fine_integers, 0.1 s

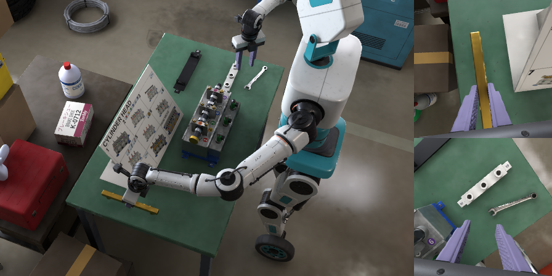R 356 -181 971, 0 0 -100, -73 -68 0, 50. L 566 539 859, 24 0 -97, 1 -100 0, 19. Base. Camera 78 1233 2517, 16 -54 -83, -94 -34 4
35578,-18088,97143,-28797,12529,64,5040,56628,53936,85855,-31168,-93,-3818,1933,0,0,0

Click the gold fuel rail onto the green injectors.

35546,-18085,97167,-28793,12526,57,5040,55806,53600,90765,-31197,-99,-3839,33,-2,5,1
